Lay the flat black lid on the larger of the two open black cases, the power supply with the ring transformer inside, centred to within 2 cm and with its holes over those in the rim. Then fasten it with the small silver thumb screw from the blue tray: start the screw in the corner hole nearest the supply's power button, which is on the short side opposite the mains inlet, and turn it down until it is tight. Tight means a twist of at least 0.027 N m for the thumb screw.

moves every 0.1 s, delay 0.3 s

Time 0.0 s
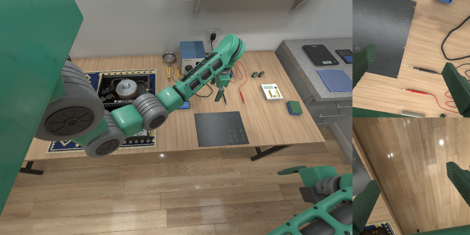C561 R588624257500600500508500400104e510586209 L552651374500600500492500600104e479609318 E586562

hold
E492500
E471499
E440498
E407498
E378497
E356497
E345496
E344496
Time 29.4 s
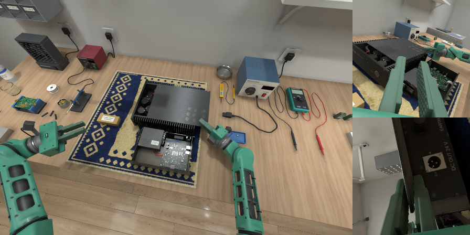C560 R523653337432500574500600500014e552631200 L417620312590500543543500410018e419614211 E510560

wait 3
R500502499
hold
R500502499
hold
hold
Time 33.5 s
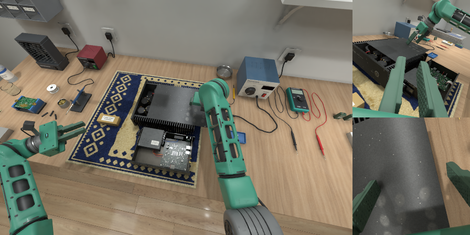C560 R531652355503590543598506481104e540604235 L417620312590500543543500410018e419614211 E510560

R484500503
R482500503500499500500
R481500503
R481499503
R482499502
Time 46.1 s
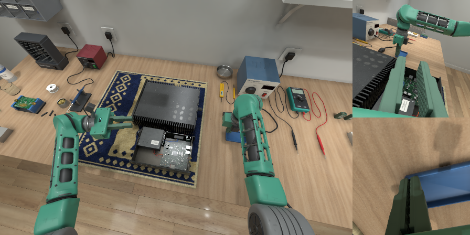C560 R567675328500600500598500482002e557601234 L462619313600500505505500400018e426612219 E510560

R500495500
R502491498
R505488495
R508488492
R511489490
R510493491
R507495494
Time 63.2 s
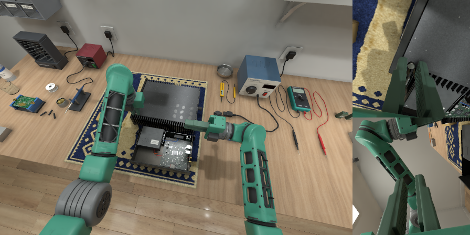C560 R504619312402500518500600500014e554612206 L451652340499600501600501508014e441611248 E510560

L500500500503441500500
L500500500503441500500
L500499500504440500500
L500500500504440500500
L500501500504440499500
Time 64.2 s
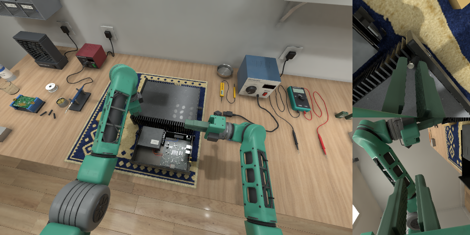C560 R504619312402500518500600500014e554612206 L451652340493600502448495585014e442606246 E510560

L500500500504441499500
L500500500504441499500
L500500500503440500500
L500500500503440500500
L500500500504440499500
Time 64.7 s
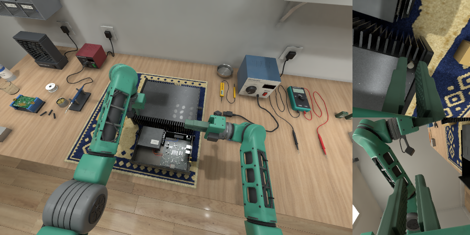C560 R504619312402500518500600500014e554612206 L451652340494600501400494502014e442602246 E510560

L500500500504441499500
L500500499504441499500
L500500500503441500500
L500500500503445499500
L500500500502464499500
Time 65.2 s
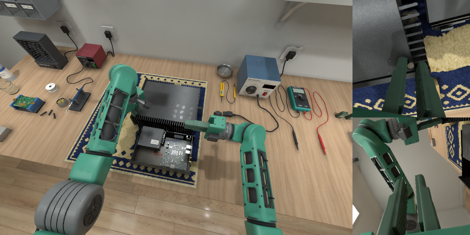C560 R504619312402500518500600500014e554612206 L451652339494600500446497416014e441597246 E510560

L500500500501484500500
hold
hold
hold
L500501500
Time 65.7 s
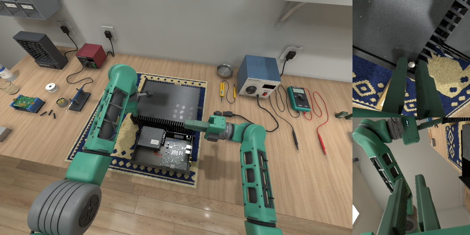C560 R504619312402500518500600500014e554612206 L451652339494600500506501400014e441594246 E510560

L500503500500500500486
hold
hold
hold
hold
hold
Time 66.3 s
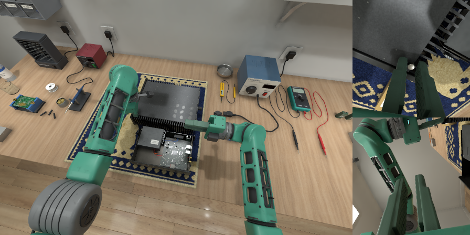C560 R504619312402500518500600500014e554612206 L451653339494600500506501400014e441594246 E510560

hold
hold
L500500500500504500500
L500500500499524500500
L500500500497546500500
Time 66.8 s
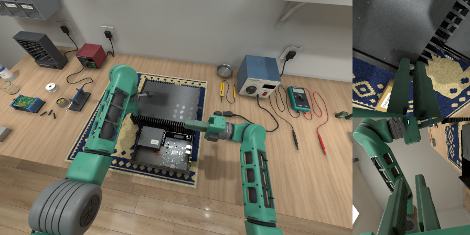C560 R504619312402500518500600500014e554612206 L451653339494600500506501400008e441594246 E510560

L500500500496560501500
L500500500496564501500
L499500500496564501500
L499500500496564500500
Re500499500 L499500500496564501500e500511501
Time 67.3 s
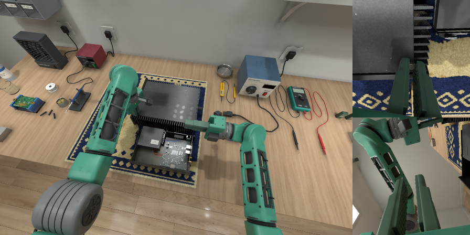C560 R504619312402500518500600500014e554612206 L451653340494600500447497415008e441596246 E510560

L499500500496564501500
L499500500496564501500
L499500500496564501500
L499500500496564501500
L499500500497563502500
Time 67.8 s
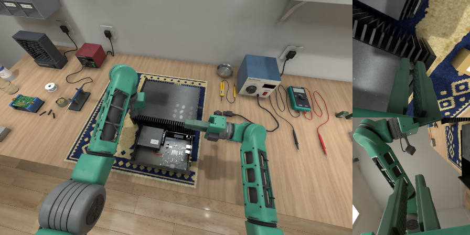C560 R504618312402500518500600500014e554611206 L451652340494600501401494508008e441599246 E510560

L499500500497563501500
L499500500496564501500
L498500500496564501500
L498500500496564501500
L498500500497564501500
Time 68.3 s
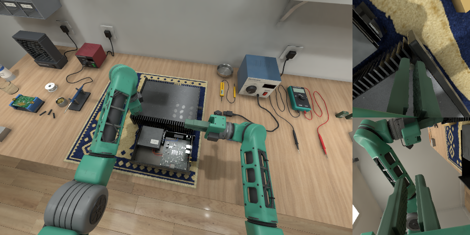C560 R504618312402500518500600500014e554611206 L451652340494600502461496592008e441603246 E510560

L499500500497564502500
L499500501497563502500
L499500500496564501500
L499499500496564501500
L499499501496564501500
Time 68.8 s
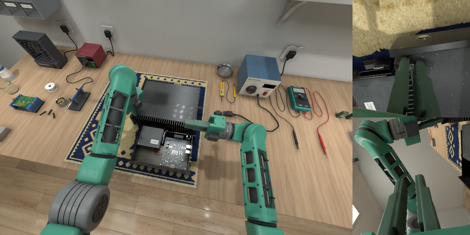C560 R504618312402500518500600500014e554611206 L451652340494600502564502577008e441606246 E510560

L499499501496563501500
L499499501496559501510
L499499501498540501506
hold
L499499501500504500500
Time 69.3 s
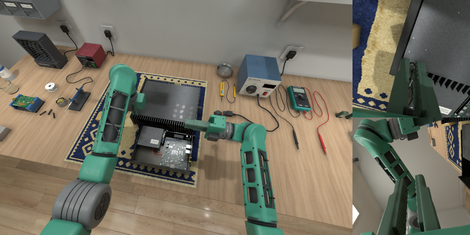C560 R504618312402500518500600500014e554611206 L451652339495600501598505480008e441608247 E510560

hold
hold
L501501499501496500500
L501499500502477500500
L500498500503456500500
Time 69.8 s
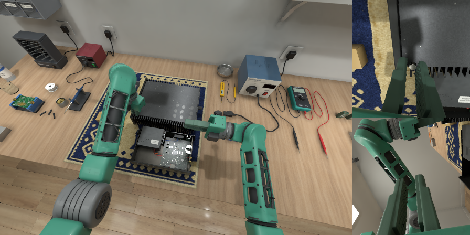C560 R504618312402500518500600500014e554611206 L451652340495600501590505456014e441608248 E510560

L500497500503443499500
L500499500503441499500
L500500500503441499500
L500500500504441500500
L501500500504440500500
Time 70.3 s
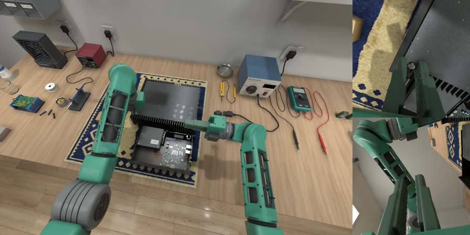C560 R504618312402500518500600500014e554611206 L451651340495600501599505514014e441607247 E510560

L500501500504441499500
L500500500504441499500
L499499500503441499500
L500500500503441499500
L500500500503441499500
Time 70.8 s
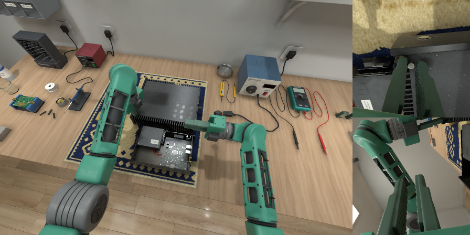C560 R504618312402500518500600500014e554611206 L451651340494600502541500591014e442604246 E510560

L500500500504440500500
L500500500504441500500
L500500500504440499500
L500500500503440499500
L500500500503441499500
